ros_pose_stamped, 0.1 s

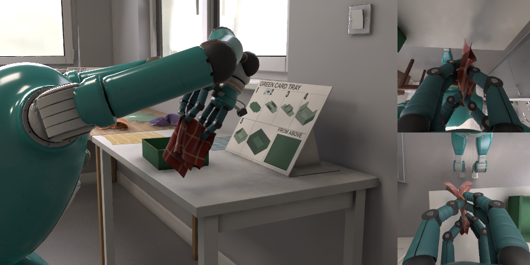R 438 -36 194, -46 -4 -89, -7 100 0, 0, tips 0 -6 143, 12 6 145, -12 6 145. L 489 -31 145, -58 -5 -81, 7 -100 1, 0, tips 0 7 147, 12 -5 148, -12 -6 147. Base. Camera 15 -1206 365, 36 92 -17, 93 -36 -1
right_pose: {position: {x: 0.4381, y: -0.0363, z: 0.1938}, orientation: {x: 0.034, y: -0.971, z: 0.010, w: 0.237}}
right_gripper: {position: 0.0000}
right_thumb: {thumb_x: 0.0000, thumb_y: -0.0062, thumb_z: 0.1433}
right_index: {index_x: 0.0115, index_y: 0.0061, index_z: 0.1448}
right_middle: {middle_x: -0.0115, middle_y: 0.0062, middle_z: 0.1451}
left_pose: {position: {x: 0.4887, y: -0.0314, z: 0.1445}, orientation: {x: 0.951, y: 0.033, z: -0.307, w: 0.015}}
left_gripper: {position: 0.0000}
left_thumb: {thumb_x: 0.0000, thumb_y: 0.0071, thumb_z: 0.1467}
left_index: {index_x: 0.0115, index_y: -0.0046, index_z: 0.1481}
left_middle: {middle_x: -0.0115, middle_y: -0.0055, middle_z: 0.1473}
base: {forward: 0.0000, left: 0.0000, turn_left: 0.000}

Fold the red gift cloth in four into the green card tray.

right_pose: {position: {x: 0.4402, y: -0.0354, z: 0.1966}, orientation: {x: 0.031, y: -0.979, z: 0.005, w: 0.203}}
right_gripper: {position: 0.0001}
right_thumb: {thumb_x: 0.0000, thumb_y: 0.0040, thumb_z: 0.1380}
right_index: {index_x: 0.0115, index_y: -0.0028, index_z: 0.1409}
right_middle: {middle_x: -0.0115, middle_y: -0.0026, middle_z: 0.1410}
left_pose: {position: {x: 0.4941, y: -0.0316, z: 0.1506}, orientation: {x: 0.962, y: 0.028, z: -0.273, w: 0.009}}
left_thumb: {thumb_x: 0.0000, thumb_y: -0.0126, thumb_z: 0.1367}
left_index: {index_x: 0.0115, index_y: 0.0117, index_z: 0.1401}
left_middle: {middle_x: -0.0115, middle_y: 0.0082, middle_z: 0.1405}
